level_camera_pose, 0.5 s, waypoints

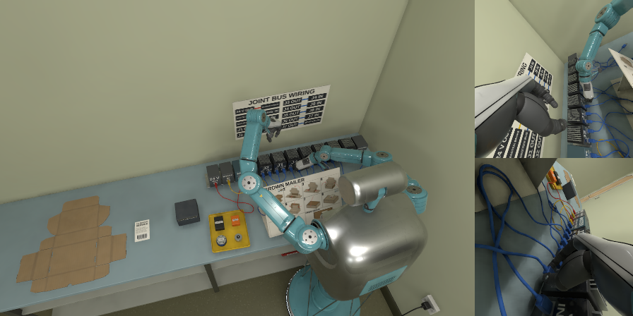R 297 1444 1067, -11 94 32, -98 -4 -21, 4, tips 15 32 124, 16 57 125, 7 44 63. L 121 1054 978, 0 100 0, -71 -1 -70, 16, tips 15 -25 124, 15 -69 125, 7 -44 74. Base. Camera 1492, -4 78 63, 100 5 0
R574861517489594532402496479004t500500500i500500500m500500500 L530764495500600500429499430016t500500500i500500500m500500500 B500500500

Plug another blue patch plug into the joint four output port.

R574861519489594532402496479000t502518494i503483493 Li500499500
